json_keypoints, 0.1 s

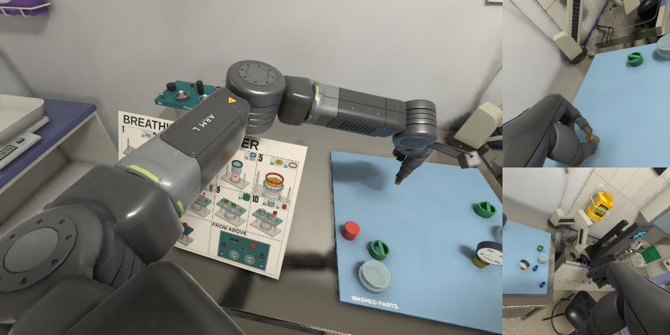R 365 -388 483, 0 0 -100, 100 0 0, 96, tips 15 -12 123, 21 106 124, 4 106 125, -13 107 122, -28 104 102. L 627 33 99, 0 0 -100, -98 19 0, 3, tips 15 -33 124, 16 -57 126, 6 -45 63, -10 -43 56, -22 -42 51. Base. Head 41 45. Camera 54 51 551, 53 47 -71, 66 -75 0
{"right": {"points": [365.3, -388.3, 603.1, 307.4, -388.1, 483.0, 423.4, -388.1, 483.1], "thumb": [15.0, -12.1, 123.1], "index": [21.1, 105.7, 124.2], "middle": [4.0, 106.3, 125.3], "ring": [-12.5, 106.7, 121.6], "little": [-28.1, 104.4, 102.2]}, "left": {"points": [626.8, 32.7, 219.0, 615.8, 35.2, 99.0, 638.3, 30.8, 99.0], "thumb": [15.0, -32.8, 124.2], "index": [15.9, -56.6, 125.7], "middle": [6.3, -44.8, 63.1], "ring": [-9.9, -43.1, 55.7], "little": [-21.6, -41.6, 51.1]}, "base": [0.0, 0.0, 0.000], "head": [0.720, 0.787]}

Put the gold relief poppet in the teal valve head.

{"right": {"points": [365.6, -387.9, 602.7, 307.6, -387.8, 482.7, 423.6, -387.8, 482.8], "thumb": [14.9, -12.0, 123.1]}, "left": {"points": [637.3, 85.8, 229.2, 627.3, 87.3, 109.2, 647.5, 85.0, 109.2], "thumb": [15.9, -40.9, 122.1], "index": [17.1, -48.7, 123.2], "middle": [6.2, -44.3, 63.2], "ring": [-10.0, -43.5, 55.4], "little": [-21.3, -41.6, 51.1]}, "base": [0.1, 0.0, -0.001]}
